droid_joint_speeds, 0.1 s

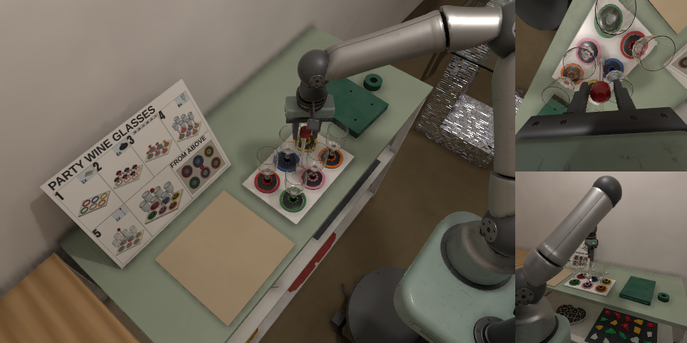R joints 45 43 71 104 -44 67 -93, 533 33 188, 0 0 -100, 73 68 0, 40. Torso joints 509. Camera 232 568 976, 35 -40 -85, -76 -65 -1

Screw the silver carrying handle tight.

[0.01, 0.00, 0.01, 0.00, 0.00, 0.01, -0.05, 0.63, 0.000]
